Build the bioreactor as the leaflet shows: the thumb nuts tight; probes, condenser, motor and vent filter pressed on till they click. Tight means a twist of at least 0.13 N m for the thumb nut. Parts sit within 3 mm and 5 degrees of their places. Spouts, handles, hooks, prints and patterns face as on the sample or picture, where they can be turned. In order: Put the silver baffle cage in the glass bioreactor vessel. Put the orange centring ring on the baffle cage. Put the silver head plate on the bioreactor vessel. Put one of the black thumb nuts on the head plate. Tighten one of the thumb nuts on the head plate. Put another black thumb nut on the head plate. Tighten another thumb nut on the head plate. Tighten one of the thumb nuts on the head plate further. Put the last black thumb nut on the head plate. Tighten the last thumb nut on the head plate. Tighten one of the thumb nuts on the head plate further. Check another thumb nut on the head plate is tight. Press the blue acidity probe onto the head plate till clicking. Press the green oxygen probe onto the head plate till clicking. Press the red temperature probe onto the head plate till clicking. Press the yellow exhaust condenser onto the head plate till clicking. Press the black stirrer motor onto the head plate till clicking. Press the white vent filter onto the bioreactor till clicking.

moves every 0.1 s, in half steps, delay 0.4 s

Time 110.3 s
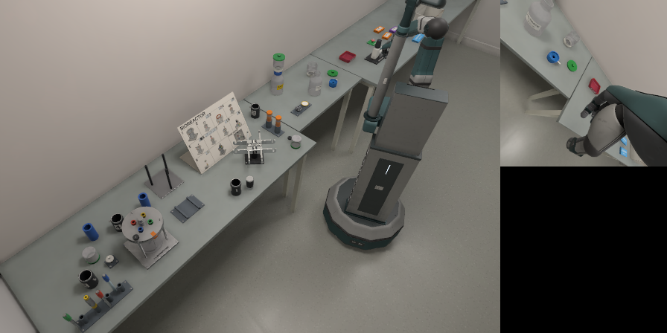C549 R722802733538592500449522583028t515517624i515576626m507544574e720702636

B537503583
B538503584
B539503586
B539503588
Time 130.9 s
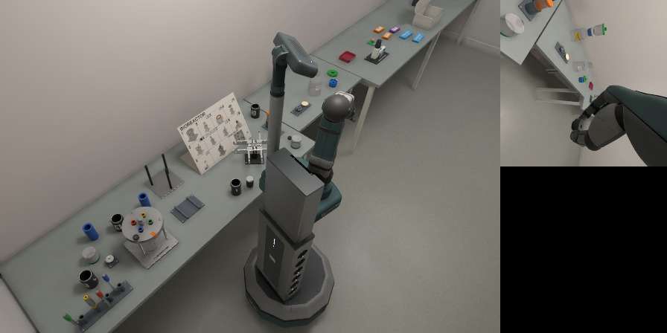C549 R636798588563577515477500597008t515531624i515563625m507544563e581701491

B443499511
B448499510
B453499509
B457499508
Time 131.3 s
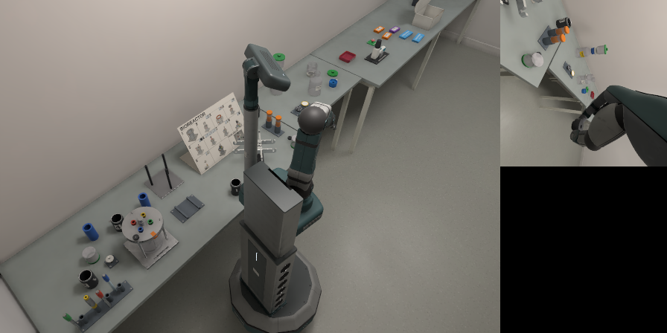C549 R606798572562577517473500596008t515531624i515563625m507544563e558701474

B462499506
B468500505
B473500504
B479500504
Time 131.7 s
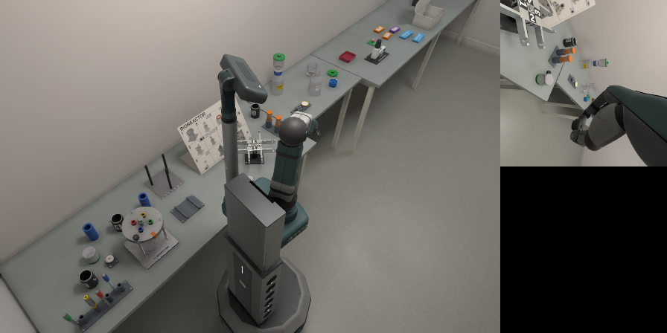C549 R585798560561577519469500595008t515531624i515563625m507544563e540701460

B485500504
B491500503
hold
B500500506
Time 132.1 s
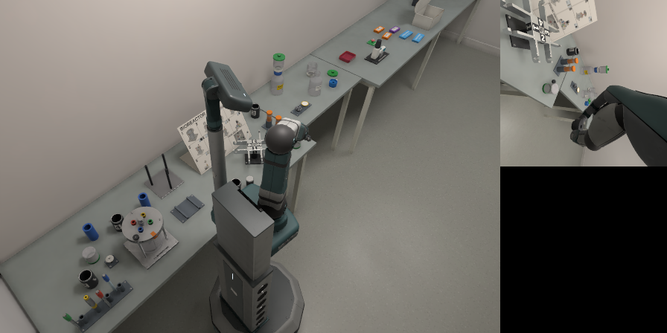C549 R573798552561577520468500595008t515531624i515563625m507544563e529701451

B503500513
B505500521
B508500528
B510500536
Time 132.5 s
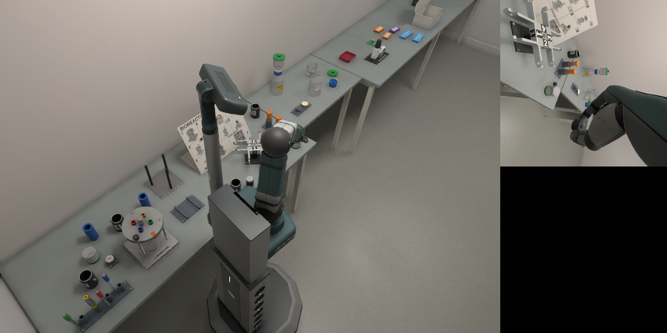C549 R571798550561577521468500595008t515531624i515563625m507544563e525701448

R498500500 B512500543
B513500550
B515500556
R500500502 B517501562
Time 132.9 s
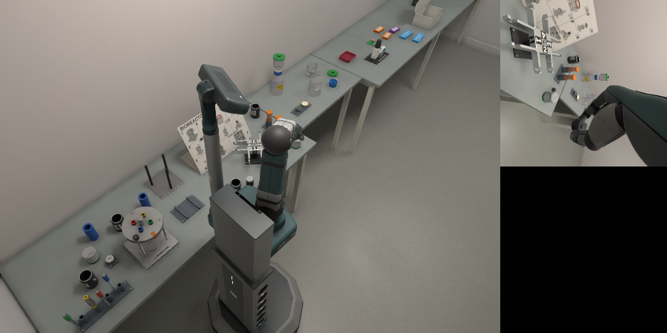C549 R565798555559577524462500592008t515531624i515563625m507544563e526701450

B519501568
B520501573
B522501577
B523501581
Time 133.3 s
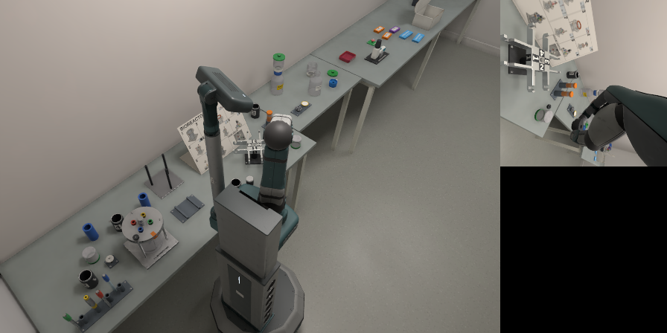C549 R550798566555577533449500586008t515531624i515563625m507544563e527701456

R498500500 B523502585
B524502588
B524502589
R500500500500500500500 B525502588
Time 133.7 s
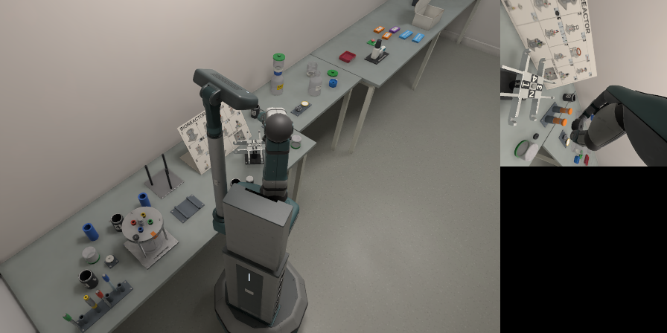C549 R531798576548577542434500575008t515531624i515563625m507544563e528701465

B525502589
B525502588
B523502587
R500500500 B523502583
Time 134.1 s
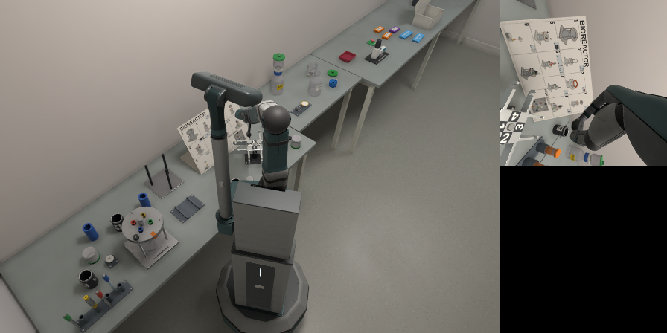C549 R498798584535577554416500554008t515531624i515563625m507544563e526701475

B522502581
B522502577
B520502571
B519502565
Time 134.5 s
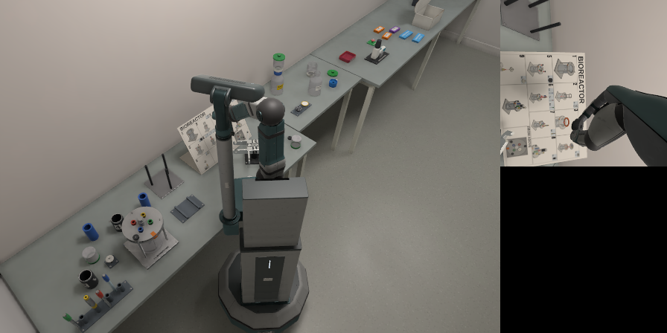C549 R467798584520577561405500531008t515531624i515563625m507544563e522701485

B517502560
B515502553
R500500500 B513501546
B512501539
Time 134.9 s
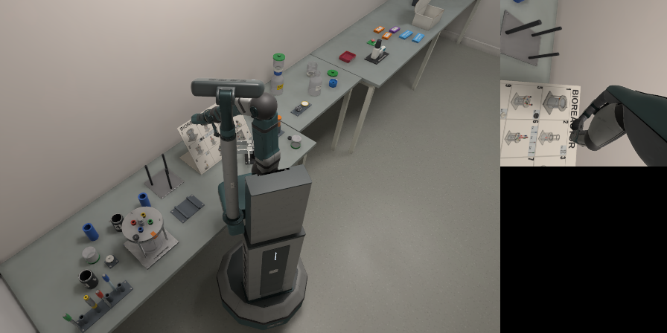C549 R441798577506577564400500510008t515531624i515563625m507544563e516701493

R502500500 B510501533
B507501525
B505501517
R502498500 B503501510
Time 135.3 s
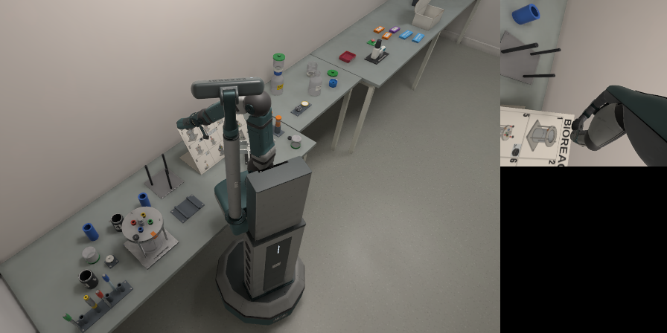C549 R424798569497577564400500494008t515531624i515563625m507544563e511701497

hold
hold
hold
R495484491500498500500 B500500500
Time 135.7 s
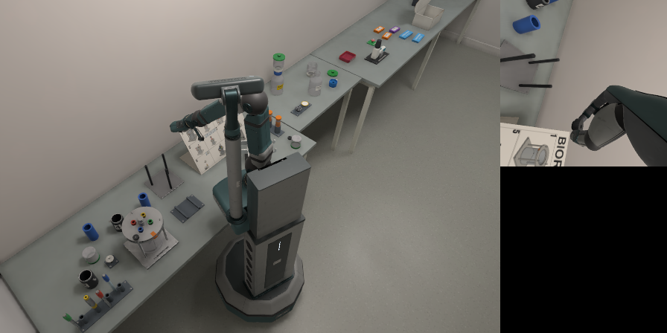C549 R417798565492577564401500488008t515531624i515563625m507544563e508701500

R488470483500494500500
R470466460500488500500
R450472438500480500500
R436482423500476500500
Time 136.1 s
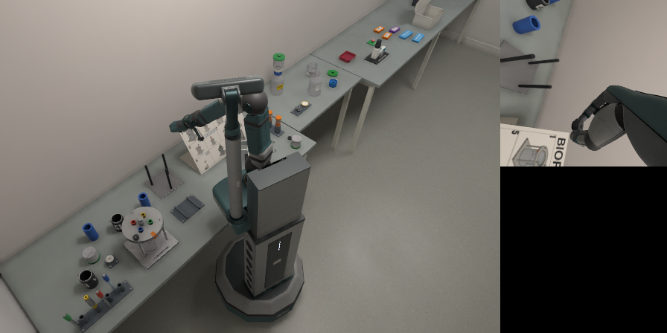C549 R417798564492577564401500487008t515531624i515563625m507544563e508701500

R431492414500474500500
R434502406498474500500
R441506401498474500500
R454510392500474502500
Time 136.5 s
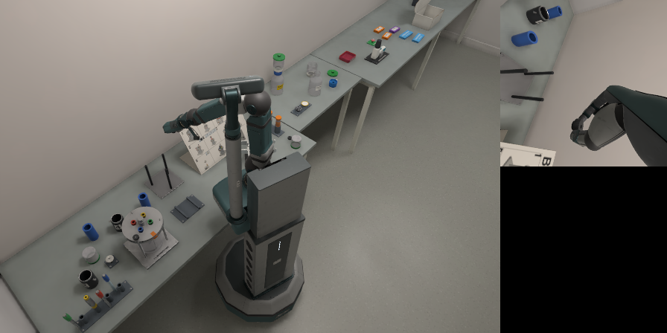C549 R411792557487577563402500479008t515531624i515563625m507544563e511701498

R464512387500472502500
R473516384500472500500
R477520385498472500500
R481524383498474500500
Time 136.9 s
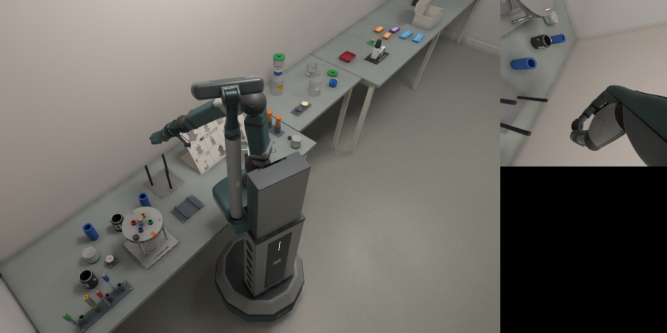C549 R396791536475577559409501459008t515531624i515563625m507544563e507701498

R483526383498474500500
R477528385498474500500
R470532390500476502500
R462534393500476502500
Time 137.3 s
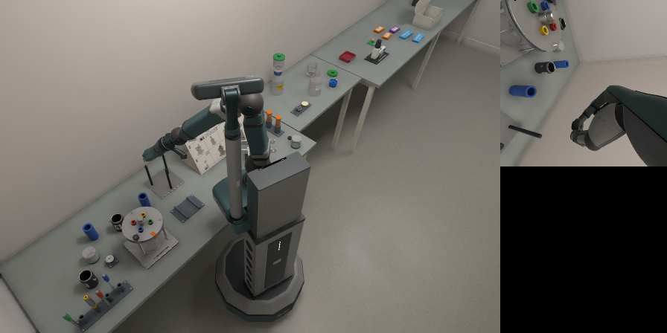C549 R391795513464577553418501442008t515531624i515563625m507544563e504701498

R460538393498478500500
R459544397498480500500
R463550401498482500500
R467558414500484500500
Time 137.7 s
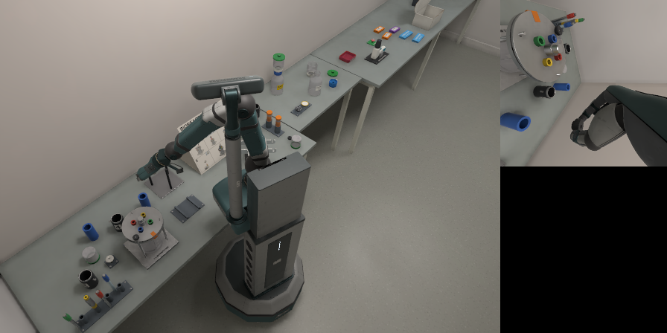C549 R386800493456577546428501430008t515531624i515563625m507544563e497702495

R474560429500488502500
R485556454500492502500
R496544479
R501524492
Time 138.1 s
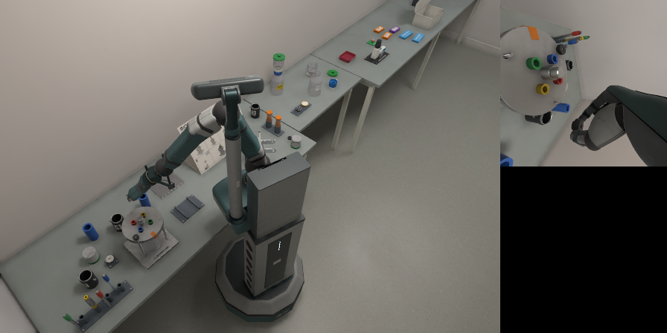C549 R376810470449577539440501420008t515531624i515563625m507544563e483706490

hold
hold
hold
hold
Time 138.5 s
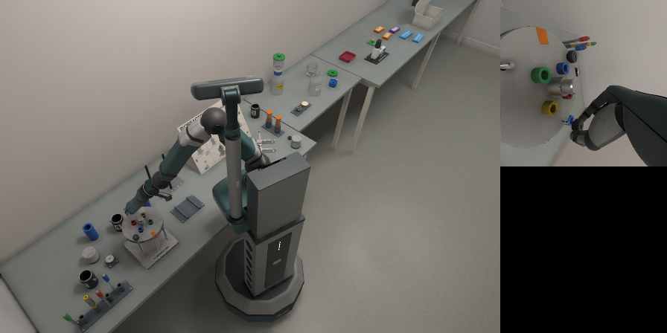C549 R373821463447577536444501417008t515531624i515563625m507544563e472712485

hold
R500500500500500500500
hold
R500500498
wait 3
R500504502
R500510502
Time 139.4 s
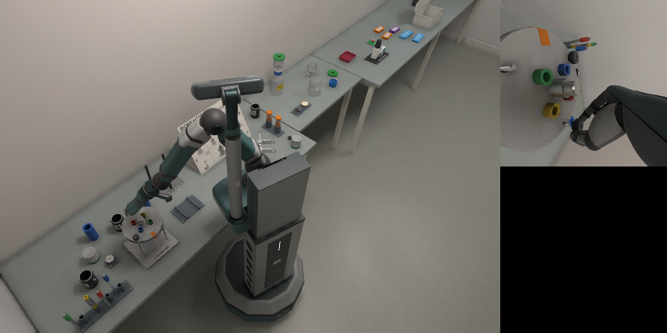C549 R373821462447577536444500417008t515531624i515563625m507544563e471712485

R500514502
R502516500
R502516500
R500514500
R500510500
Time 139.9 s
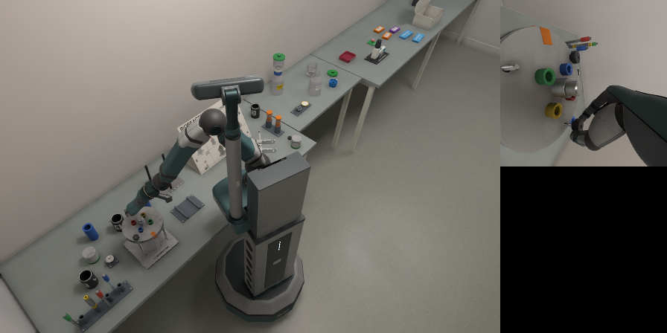C549 R373822462447577536444500417008t515531624i515563625m507544563e471713485

hold
hold
Rt500507498i501491497
Rt501500500i500499500
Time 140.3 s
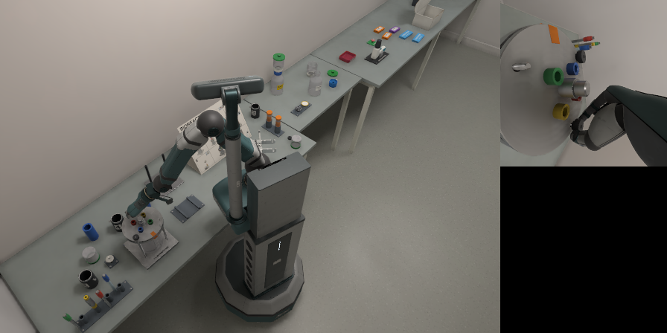C549 R373825462447577536444500417008t515531624i515563625m507544563e468714484

Rt500498500i500502500
Rt500496500i500504500
Rt500490500i500510500m500500502
Rt500488500i500512500m500500506
Rt500492500i500508500
Rm500500506
Rm499500505
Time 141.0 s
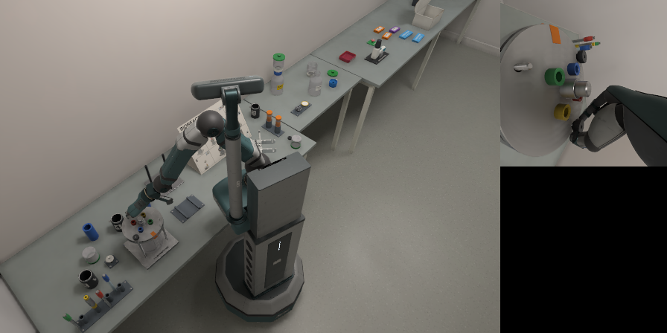C549 R373826462447577536444500417013t515527624i515567625m507544563e468714484

Rm499499505
hold
hold
R500498500501502494500
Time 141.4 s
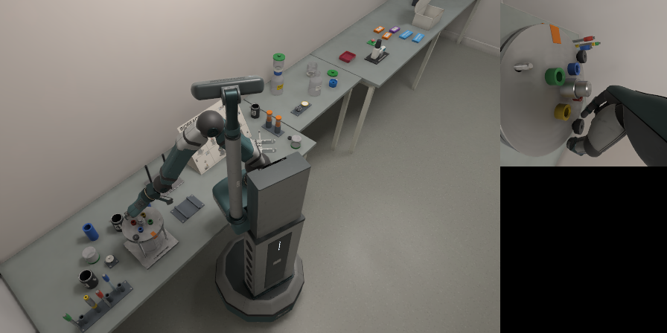C549 R373826462447577536444500417027t515518624i515576625m507544570e468714484

R498494500502502482500
R496488498505502472500
R494486497506504466500
R494486497506504462500
R496486498506504460500
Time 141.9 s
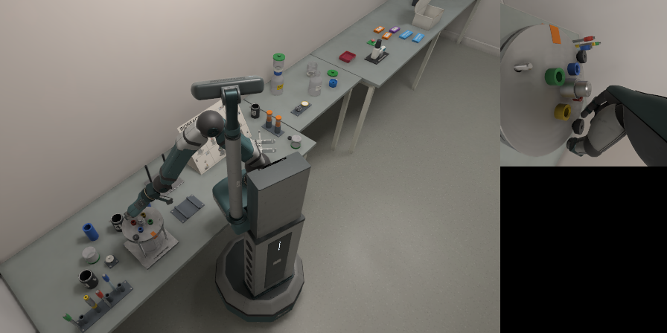C549 R373826462447577536444501417027t515518624i515577625m506543574e468714484

R496486498508504461500
R496488496508504461500
R496490496508506463500
R496492496508506463500
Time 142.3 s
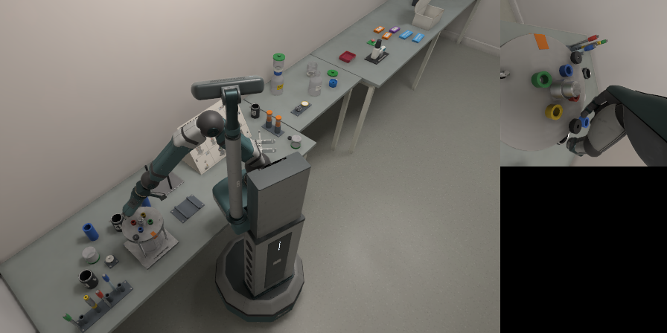C549 R373824462468586541444518419027t515518624i515577625m506543574e468715484

R500490498508504465500
R502486496507504469500
R512492503504504478500
R527512515
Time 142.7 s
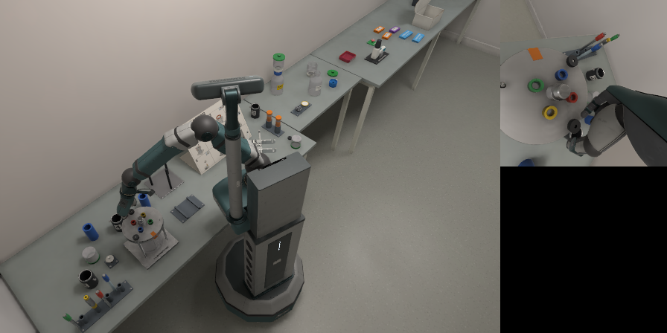C549 R373821461494588546450537422027t515518624i515577625m506543574e462719482

R509520531500504498500
R461508542500510500500
R453496523
R494490485500496498500i499493500
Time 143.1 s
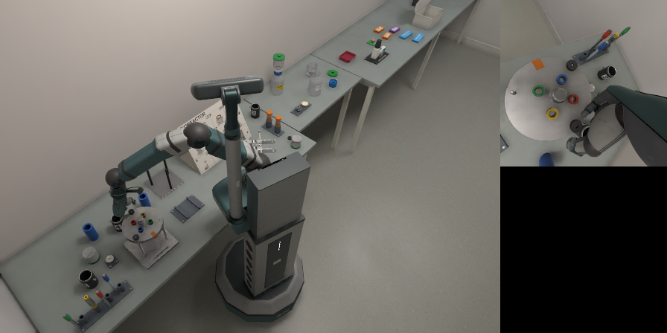C549 R375819461515585551457552426027t515518624i515577625m506543574e455725480

R534488464500490500500i500497500
R546504485i500499500
R511518523500504500500
R457512544500510500500
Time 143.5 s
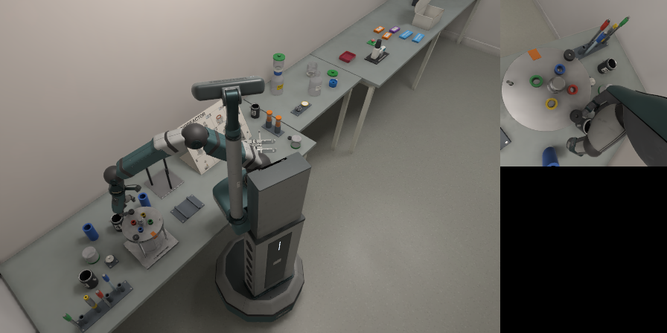C549 R372820466517585550454552428029t515518624i515580626m506543574e452728482

R453498523
R496488483500496498500
R534486464500490500500
R546506487
